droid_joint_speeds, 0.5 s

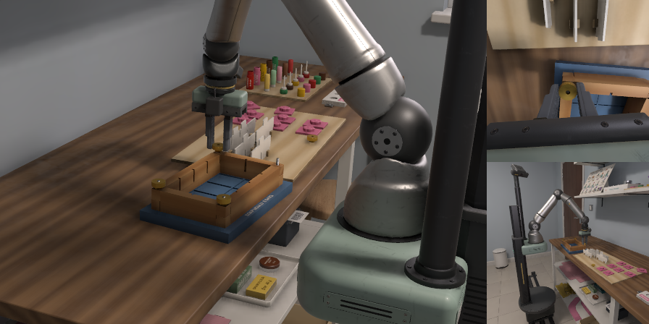R joints 2 36 -35 109 29 44 31, 463 -243 84, 0 0 -100, -100 -9 0, 26. Torso joints 503. Base. Camera -169 1185 639, 35 -87 -36, -92 -38 4

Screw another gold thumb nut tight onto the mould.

[-0.35, 0.20, -0.50, 0.00, 0.44, 0.19, 1.82, 1.00, -0.002, 0.000, 0.000, 0.000]
